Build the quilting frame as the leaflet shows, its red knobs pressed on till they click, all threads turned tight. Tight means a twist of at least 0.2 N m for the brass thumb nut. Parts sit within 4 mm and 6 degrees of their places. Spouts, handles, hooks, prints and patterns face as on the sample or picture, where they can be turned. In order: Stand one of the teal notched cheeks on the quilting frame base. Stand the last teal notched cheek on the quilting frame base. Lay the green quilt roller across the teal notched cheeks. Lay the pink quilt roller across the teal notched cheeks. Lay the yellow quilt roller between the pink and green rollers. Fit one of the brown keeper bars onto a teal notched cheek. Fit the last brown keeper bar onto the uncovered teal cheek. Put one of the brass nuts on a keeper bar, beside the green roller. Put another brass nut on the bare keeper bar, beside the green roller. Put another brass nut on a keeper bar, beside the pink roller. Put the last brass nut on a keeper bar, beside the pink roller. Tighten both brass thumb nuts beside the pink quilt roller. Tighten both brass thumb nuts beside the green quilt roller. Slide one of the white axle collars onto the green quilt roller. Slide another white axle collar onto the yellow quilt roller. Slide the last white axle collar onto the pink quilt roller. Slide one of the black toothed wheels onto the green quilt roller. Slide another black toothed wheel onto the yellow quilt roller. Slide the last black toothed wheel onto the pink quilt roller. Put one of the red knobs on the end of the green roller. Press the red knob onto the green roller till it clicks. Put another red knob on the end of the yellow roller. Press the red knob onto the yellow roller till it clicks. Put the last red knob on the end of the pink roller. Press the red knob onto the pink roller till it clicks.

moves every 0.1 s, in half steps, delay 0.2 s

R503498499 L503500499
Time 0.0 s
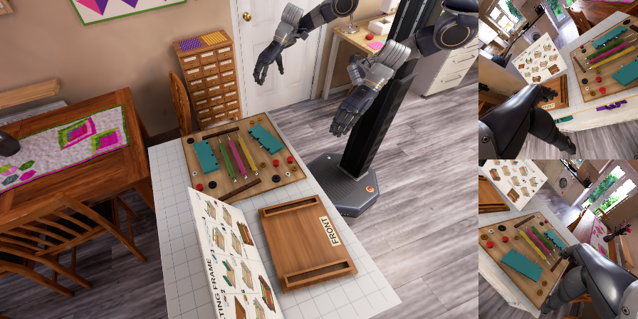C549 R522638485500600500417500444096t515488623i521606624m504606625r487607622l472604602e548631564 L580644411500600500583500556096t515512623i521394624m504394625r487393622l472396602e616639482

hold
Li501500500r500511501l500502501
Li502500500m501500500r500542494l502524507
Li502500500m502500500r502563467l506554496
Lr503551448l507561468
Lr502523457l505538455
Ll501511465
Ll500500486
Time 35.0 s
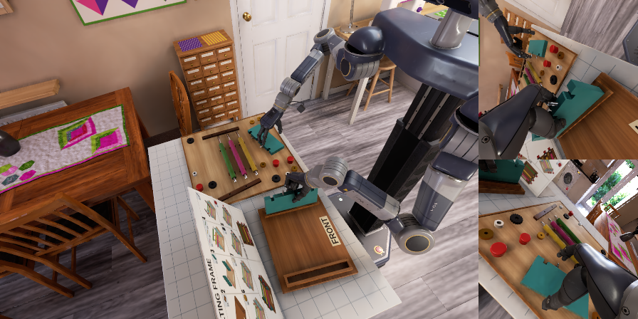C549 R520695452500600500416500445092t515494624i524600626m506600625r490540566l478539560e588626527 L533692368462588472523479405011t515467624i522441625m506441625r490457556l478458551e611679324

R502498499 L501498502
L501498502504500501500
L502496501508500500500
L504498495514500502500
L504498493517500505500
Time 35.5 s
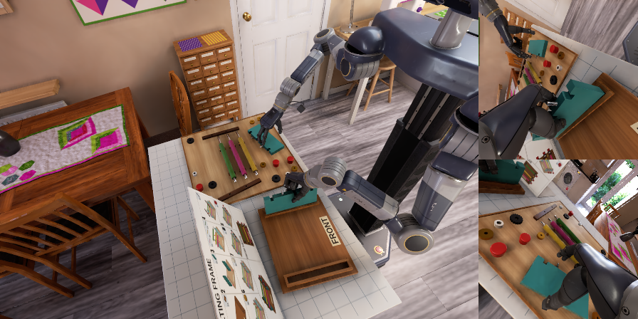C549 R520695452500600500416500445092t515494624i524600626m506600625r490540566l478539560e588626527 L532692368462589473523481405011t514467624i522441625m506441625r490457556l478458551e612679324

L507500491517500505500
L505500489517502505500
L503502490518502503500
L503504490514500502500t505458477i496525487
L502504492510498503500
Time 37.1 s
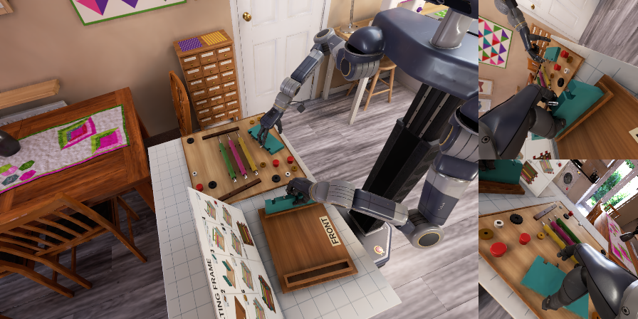C549 R520695452500600500416500445092t515494624i524600626m506600625r490540566l478539560e588626527 L533693366457590494523504403011t515467624i525441625m506441625r490457556l478458551e622684330

L501524498
L502520499
Lt507456474i494524488m499522488
hold
hold
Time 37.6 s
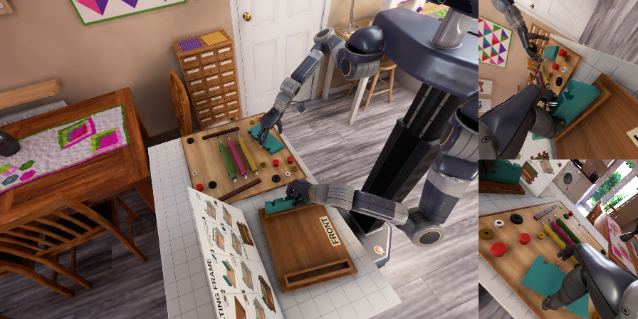C549 R520695452500600500416500445092t515494624i524600626m506600625r490540566l478539560e588626527 L533695366456590493523504403011t514467624i525442625m506441624r490457556l478458551e624685331

hold
hold
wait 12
L502520501
L500524500
hold
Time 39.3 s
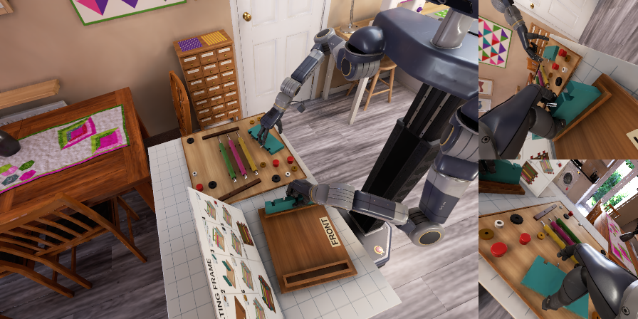C549 R520695452500600500416500445092t515494624i524600626m506600625r490540566l478539560e588626527 L533695366456590493523504403011t514468623i525442625m505441624r490457556l478458551e624685331

L502522501
L502516501
L502510501e498498491
L500504500
L500500500t505465484i496518492m500517491
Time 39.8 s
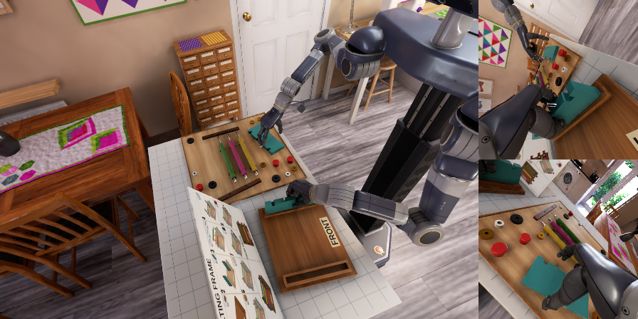C549 R520695452500600500416500445092t515494624i524600626m506600625r490540566l478539560e588626527 L533695366457590493523504403011t514468623i525442625m505441624r490457556l478458551e624685331

L502500501t501487496i498506498m500506498
Lt500501500i500499500m501499500
Lt500501500i499498500m502498500
Lt500502500i500497500m501497500
Lt500503500i500496500m500496500
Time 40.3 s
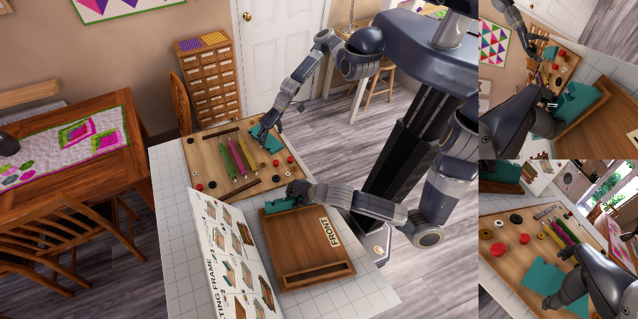C549 R520695452500600500416500445092t515494624i524600626m506600625r490540566l478539560e588626527 L533695366458590493523504403015t514470624i525441625m504440625r490457556l478458551e623684330

Lt501505500i500492500m501493500r500502503l500501501
Lt501504500i499494500m501495500r501503504l501502505
Lt501502500m502497500r500502506l500501504
Lt501500500r500501505l500501503
Lr500501503l500500502
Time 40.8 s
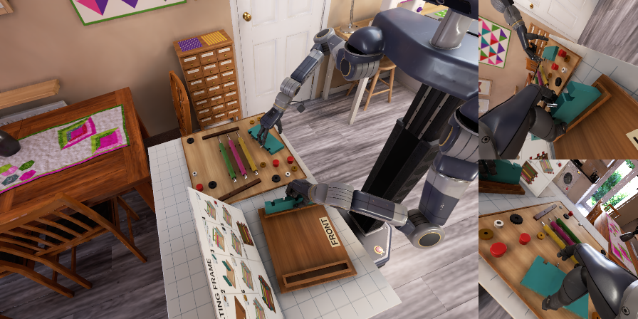C549 R520695452500600500416500445092t515494624i524600626m506600625r490540566l478539560e588626527 L533695366458590493523503403028t514475624i524433625m505432625r490460560l478460555e623684330

Lr500500502
Lt500499500r500500502l501500502
hold
Lr500500502l500500502
R502500499 Ll500500501
R502506499 Ll500500501
R501514498
R500524500
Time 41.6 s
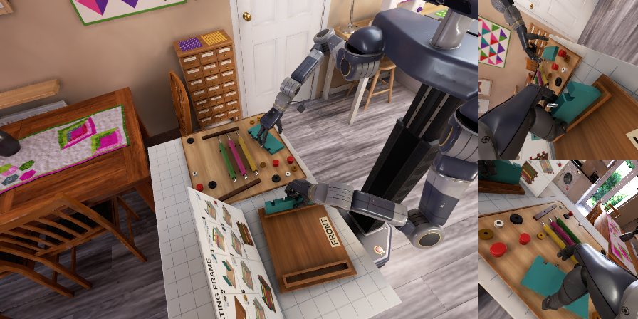C549 R520695452500600500416500445092t515494624i524600626m506600625r490540566l478539560e588627527 L533695366458590493523503403027t515474624i524432625m506432625r490460566l478460559e623684330

R500532500
R502534499
R502530499t500505500i500496500m500496500
R502524499t500513500i500489500m500488500
R502516501t500513500i500489500
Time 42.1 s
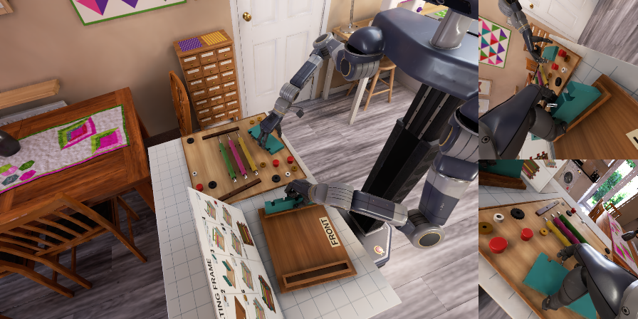C549 R519702452500600500416500445092t515494624i524600626m506600625r490540566l478539560e588631526 L533695366458590493523503403027t515474624i524432625m506432625r490460566l478460559e623684330

R502508501t500512500i500490500m500488500
R502502499t500502500i500501500m500499500
Rt501521499i499492500m500492499r500500499l501500499
Rt503541494i498482500m500483497r500500497l501500497
Rt505553486i498473498m500474494
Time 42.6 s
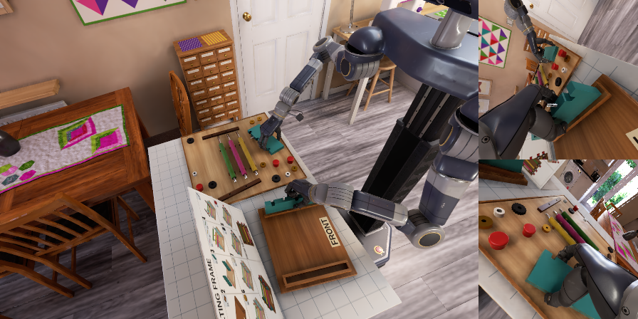C549 R519706452500600500416500445072t515503624i524591626m506590626r490540566l478539560e589634526 L533695366458590493523503403027t515474624i524432625m506432625r490460566l478460559e623684330

Rr500500497l501500497
Rt505552485i498472497m499472494r500500497l501500498
Rt504552485l500500498
Rr500500497l500500498
hold
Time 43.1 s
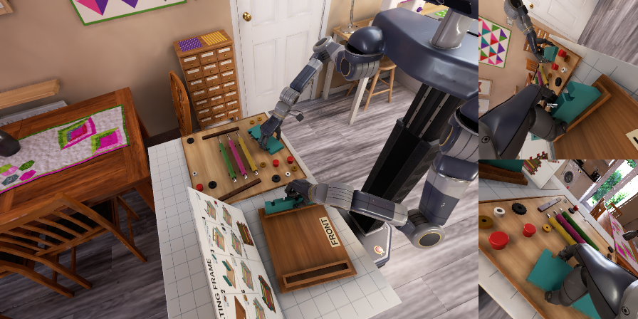C549 R519706452500600500416500445068t515507625i524590626m506590625r490540562l479539556e589634526 L533695366458590493523503403027t515474624i524432625m506432625r490460566l478460559e623684330

Rr500501497l500501498
hold
L502498501
Rt505551485m500473494r500501499l500501498 L502490501
R502498501 L502478499
R502490501 L502466499
R502476499t504550486r499501499 L502456499t500504500i500496500m500496500
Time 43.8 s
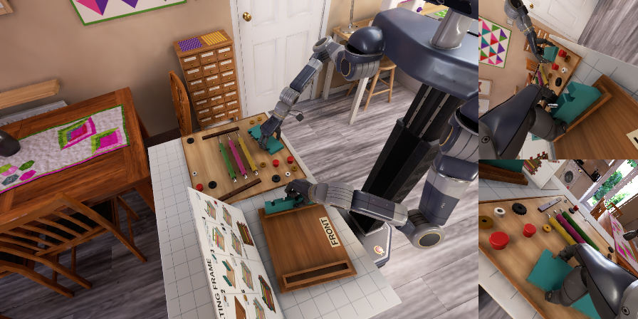C549 R519706452501600500416501445068t515507625i523590626m506590625r490541557l478541552e588634526 L533694366458590493523503403027t515474624i524432625m506432625r490460566l478460559e622684329

R503458490501500504500 L501444498502498499500
R500446479504498507500i499473497m499474494r500501499 L496436491503496497500
R499442452508496515500t504549487r500501499e471512494 L487430480509490490500
R498444427512494524500e452542480 L478428469515482484500
R497450408515494529500t503548488i499474498m500475495e427566463 L474436461518480480500
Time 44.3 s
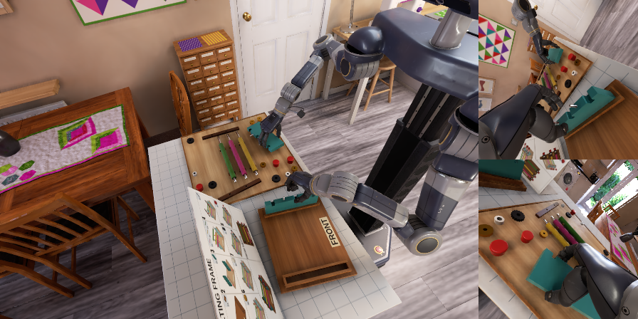C549 R519698450498600501417499445068t515507625i523590626m506590625r490542556l478541551e588632526 L532681365459591493524504403034t515478624i524429625m506429625r490460566l478460559e615679322

R495454401515494534500t503547488i498475498 L474444461521480479500
R496458399515492535500 L474448461521478479500
R497464401515492535500i498475498 L476452462518478480500
R497468401517492534500e393542394 L475456464518478480500
R496470403517494534500e398528385 L476458462519478478500
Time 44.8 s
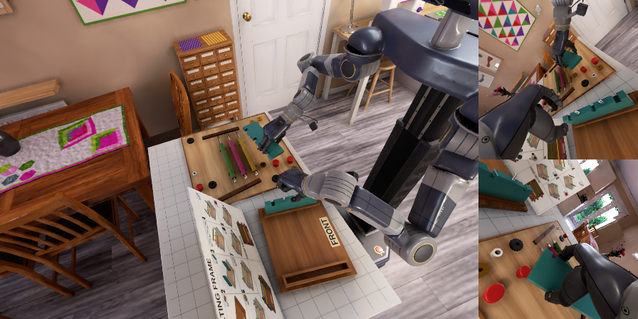C549 R516684424468594513424483438068t515507625i524590625m506590625r490543556l478541551e562651508 L525663355479598505545514412035t515478624i524429625m506428625r490460566l478460559e599666312

R496472403517492536500e414520380 L476460462519478478500
R497472401517492536500e425510377 L475460464518478480500
R499472402515492535500e439500379 L475460464518478480500
R498474404515492534500e452492382 L477462464518478480500
R498476404517492534500e463488388 L476464466518478480500
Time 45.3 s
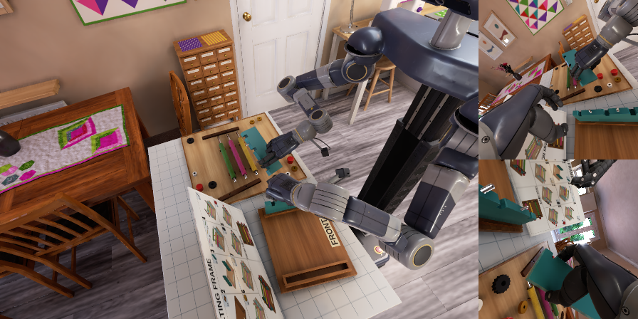C549 R513677400442578523434471431068t515507625i524590625m506590625r490543556l478541551e542656482 L519653346495598518564517425035t515478624i524429625m506428625r490460566l478460559e593658309

R496476403515492535500e473480390 L476464466518480480500
R496476405515490535500e482476397 L476466466519480478500
R496476405515490534500e490474404 L476466466519478478500
R494478405515492534500e498474406 L476468466518478480500
R494478405515492534500e505472410 L478468469518478480500
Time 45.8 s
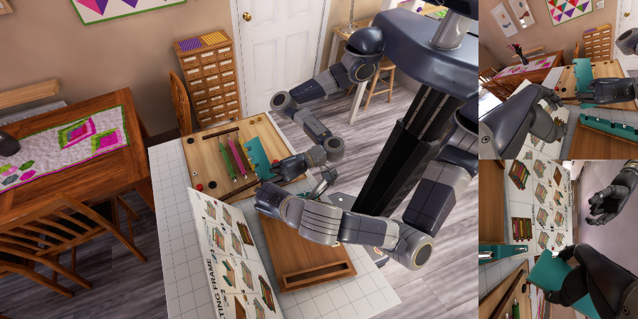C549 R511669374419551528450463422068t515506625i524590625m506590625r490543556l478541551e533652451 L512643337509593536581515443035t515478624i524429625m506428625r490460566l478460559e587648306

R493478407515492534500e512474416 L477470471518478480500
R493478409515490534500e516474421 L477472473518478480500
R494480419515492529500e519480433 L480476476518478480500
R494484434512494524500e517480447 L483480480516480480500
R496490455508494515500 L488494497513484483500
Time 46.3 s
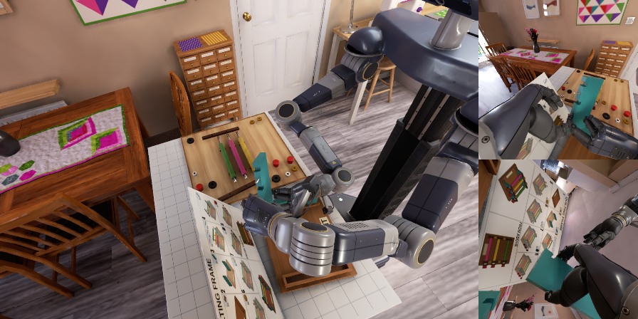C549 R508662347406519528467463413068t515506625i524590625m506590625r490543556l478541551e535645426 L505635328517582555593506463035t515478624i524429625m506428625r490460566l478460559e582637305

R498492477504496509500 L495508511510488488500
R498494493 L501516519
R500498500 L505516520
L504508514500500500500
L505502505
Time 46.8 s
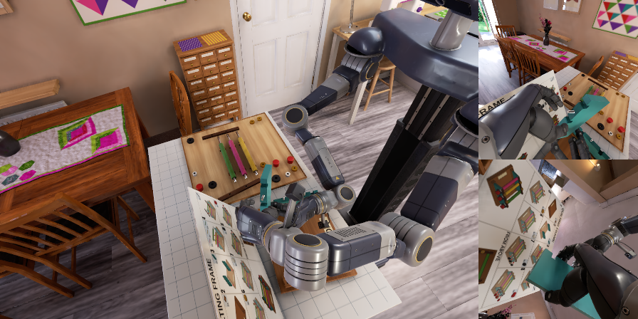C549 R507659335403504525475464410068t515506625i524590625m506590625r490543556l478541551e539642417 L502634327520572567597496475035t515478624i524429625m506428625r490460566l478460559e581636306

hold
hold
hold
hold
R501498504 L500498506
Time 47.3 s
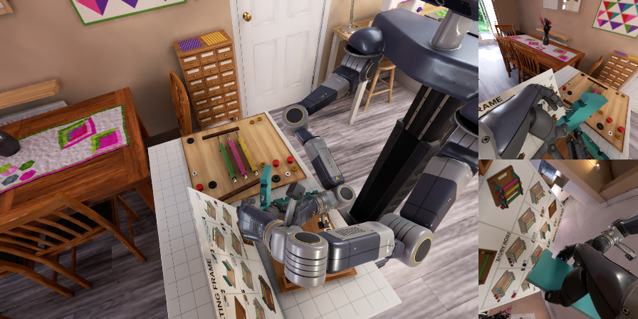C549 R507659335403504525475464410068t515506625i524590625m506590625r490543556l478541551e539642417 L503636329520572567597496475035t515478624i524429625m506428625r490460566l478460559e581638306

R500498506 L500498508
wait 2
L503498503
hold
L503500505
L503506511
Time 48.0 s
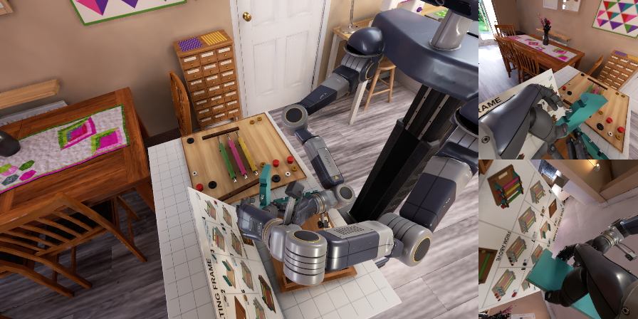C549 R507660336403504525475464410068t515506625i524590625m506590625r490543556l478541551e539642417 L502636329520572567597496475035t515478624i524429625m506428625r490460566l478460559e581638306

L505514518
L507520525
L509526527500498500500t500496500i500505500m500504500
L510528530
L510526530i500505500m500504500
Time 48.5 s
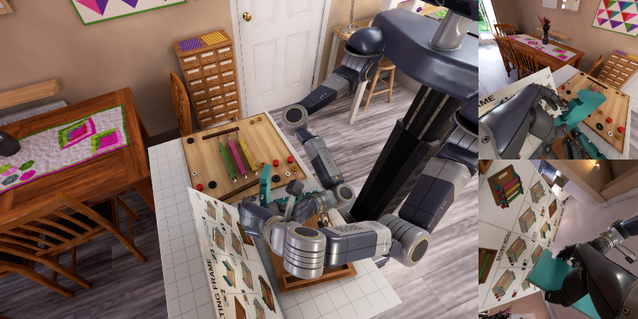C549 R507660336403504525475464410068t515506625i524590625m506590625r490543556l478541551e539642417 L503639333520572567597496475034t515478624i524429625m506428625r490460566l478460559e582642307

L507520525t500497500i500505500m500504500e510518503
L505514518t500497500i500505500m500504500
Li500505500m500504500
Lt500497500i500505500m500504500
Lt500497500i500505500m500504500
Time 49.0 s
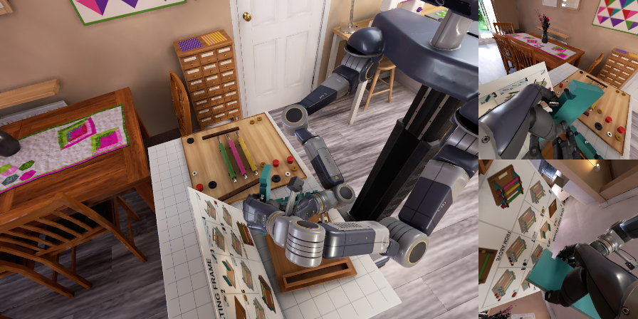C549 R507660336403504525475464410068t515506625i524590625m506590625r490543556l478541551e539642417 L505645338519572567597496476021t515472624i524437625m506435625r490460566l478460559e585649308

L503498503t500496500i500506500m500504500
Lt500501500i500500499m500504500
Lm500505500
Lt501493498i499506498m500502499
Lt503473491i497515496m499509495r500499498l501500498
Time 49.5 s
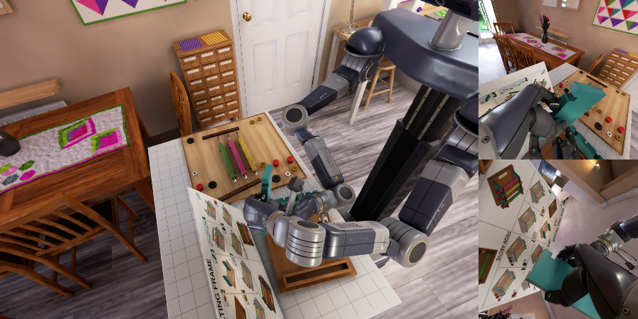C549 R507659336403504525475464410069t515506625i524590625m506590625r490543556l478541551e539642417 L505645338519572567597496476016t515472624i524441626m506440625r490460566l478460559e585649308

Lt505458480i495522491m499517490r500500497
Lt506453474i494526488m499521488r500500497l501500497
Rt501529496i500485500m499485498 Lt506454474r500500497
Rt500505500i500498500m500497500 Lt506452472r500500497l500500498
Rt500499500i500501500m500501500 Lt507453473i492525487m499521488r500500497l500500498
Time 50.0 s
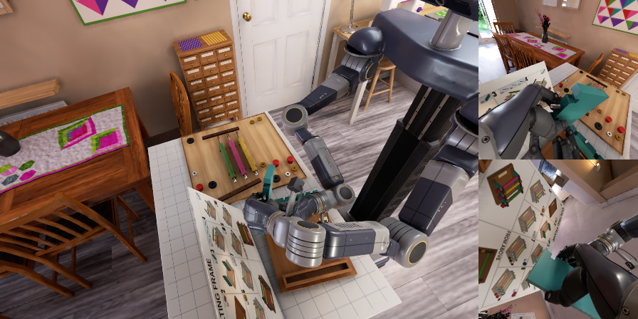C549 R507659336403504525475464410069t515506625i524590625m506590625r490543556l478541551e539642417 L505645338519572567597496476011t515470624i527444625m507442624r490460563l479460557e585649308

Rt500498500i500503500m500503500 Li493526487r500500497l500499498
Rt499498500i500503500m500504500
Rt499494499i500506500m500506500r500499501l500499501 Li493527486r500499497l500499498
Rt500490499i499507500m500509500r500499502l501498503
Rt500494500i500507500m500506500r500498506l501498505
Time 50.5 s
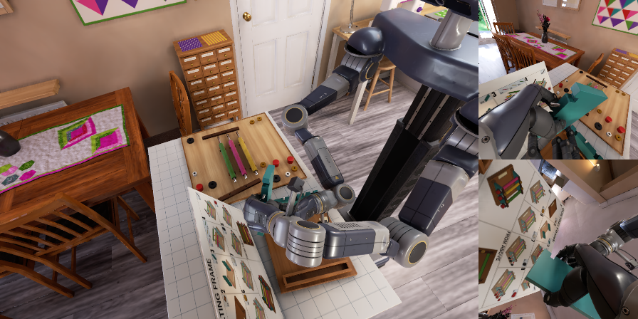C549 R507659336403504525475464410078t515502624i524595625m506595625r490543556l478541551e539642417 L505646338519572567597496476011t513469624i525444626m507442625r490460559l479459553e585649308

Rt500498500i500501500m500501500r500499504 Lt510454473r500499499l500499498
Rt500502501i500497500m500496500r500498504
Ri500495500r500498503l500500502
Rm500497500r500499503 Lr499499499
Rt500501500l500500502
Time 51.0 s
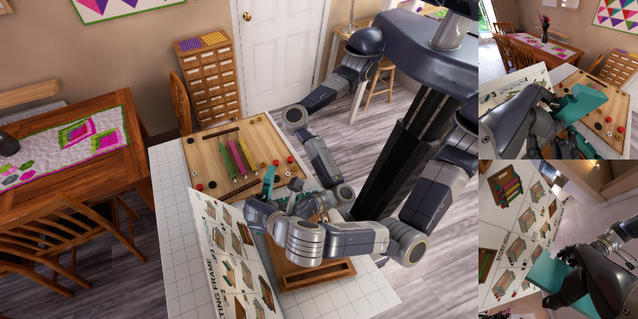C549 R507659336403504525475464410086t515497624i524597626m506597625r490539562l479539556e539642417 L505645338519572567597496476011t513469624i525444626m507442625r490459557l478458551e585649308

Rr500500502
Rr500501502l501500502
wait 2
R510498501
R521498500
R535498495 Lt511454474r500499500
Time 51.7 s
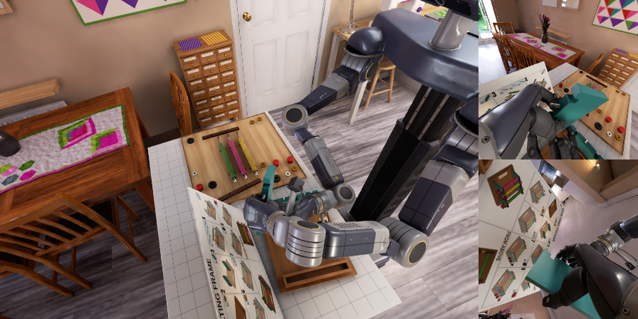C549 R507659336403504525475464410084t515498624i524596626m506596625r490540566l479539559e539642417 L505645338519572567597496476011t514469624i525444626m507442625r490458556l478458551e585649308

R541496493 L501496502498500501500
R545498496 L499494498495504503500
R540500505 L496490493492508506500
R527506522 L492486485487514511500
R509512542 L491482479482520513500
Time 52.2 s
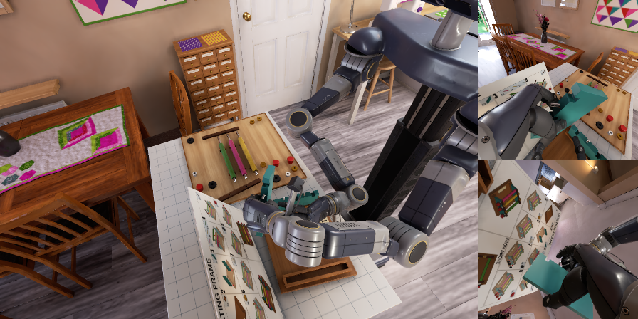C549 R518659334403504525475464410084t515498624i524596626m506596625r490540566l479539559e542643413 L504645337519575564596498473011t515469624i525443626m507442625r490457556l478458551e584647308

R488518563e474506547 L496482478479524515500
R476520576e468504562 L500486477479524517500
R475520572e472506563 L507488475478524519500
R479518560e479506552 L512492474478524519500i493528485
R484512541 L518494474479524517500
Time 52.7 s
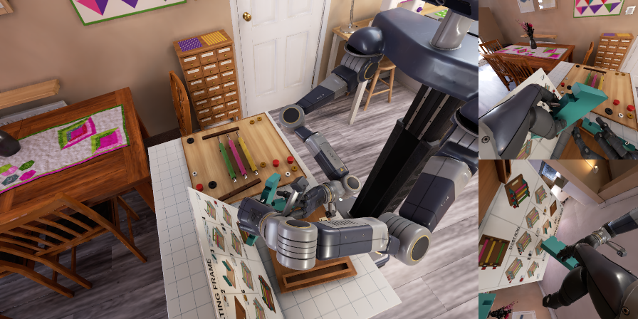C549 R515664350403504524476464410084t515498624i524596626m506596625r490540566l479539559e536646426 L503642329519588544588505453011t515469624i525443626m507442625r490457556l478458551e581637306

R491506524 L521498477477524516500
R497502512 L523502477477524516500
R500500506 L525506478479524517500
L528508481479524517500
L532512482479524515500
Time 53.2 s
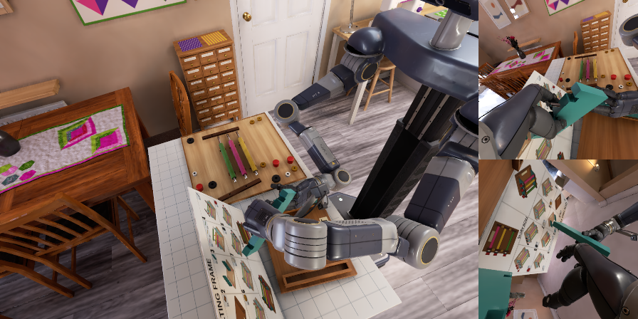C549 R512666356403504525476464410084t515498624i524596626m506596625r490540566l479539559e534646432 L507643322512597523576506435011t515469624i524443626m507442625r490457556l478458551e582635304

L537516481479524515500
L538518484479524517500
L540522484479524517500
L544528485479524517500
R501498502 L546532486479524517500
